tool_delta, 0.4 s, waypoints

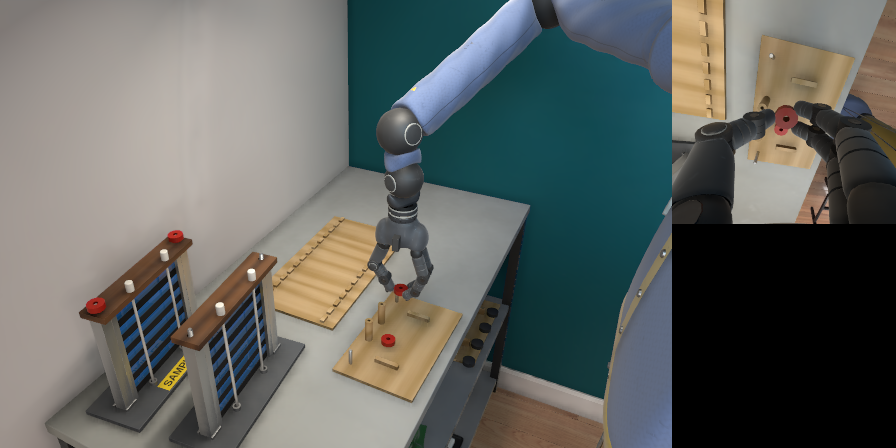R 124 787 1034, 0 100 0, 93 0 -36, 21, tips 0 -22 176, 15 22 178, -15 21 178. Base. Camera 907, -1 52 86, 100 2 0

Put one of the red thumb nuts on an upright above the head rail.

R483474460500500439485t500512496i500491497m500491497 B500500500
